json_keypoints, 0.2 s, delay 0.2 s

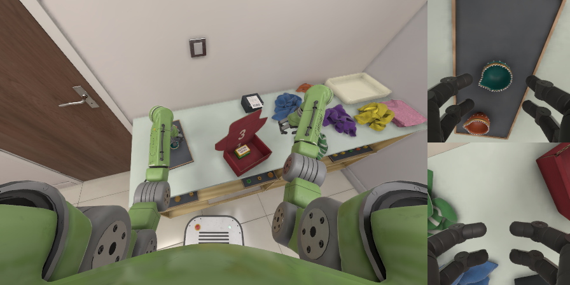R 571 -400 145, 10 0 -99, 0 100 0, 24, tips 18 -21 131, 18 20 130, -18 20 130, -18 -21 131. L 543 237 78, 14 9 -99, -52 86 0, 65, tips 18 41 146, 18 -40 147, -18 -40 147, -18 40 146. Base. Head 0 57. Camera 103 -1 761, 54 0 -84, 0 -100 0
{"right": {"points": [558.5, -400.3, 264.3, 570.6, -422.3, 144.9, 570.5, -377.9, 144.9], "thumb": [18.0, -20.6, 130.6], "index": [18.4, 19.8, 130.0], "middle": [-18.4, 20.0, 130.2], "ring": [-18.4, -20.8, 130.9]}, "left": {"points": [526.1, 226.3, 196.4, 521.3, 273.5, 78.3, 565.3, 200.9, 78.0], "thumb": [18.2, 40.8, 146.5], "index": [18.4, -40.1, 146.6], "middle": [-18.4, -40.2, 146.7], "ring": [-18.4, 40.0, 146.5]}, "base": [0.0, 0.0, 0.000], "head": [0.001, 1.001]}

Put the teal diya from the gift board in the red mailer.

{"right": {"points": [558.8, -400.2, 264.2, 571.0, -422.5, 144.8, 570.8, -377.5, 144.9], "thumb": [18.0, -20.4, 130.5], "index": [18.4, 19.3, 129.7], "middle": [-18.4, 19.4, 129.9], "ring": [-18.4, -20.5, 130.8]}, "left": {"points": [526.9, 223.4, 155.6, 522.2, 270.5, 37.5, 566.3, 197.8, 37.3], "thumb": [18.2, 41.0, 146.5], "index": [18.4, -40.4, 146.7], "middle": [-18.4, -40.5, 146.7], "ring": [-18.4, 40.1, 146.5]}, "head": [0.000, 1.001]}
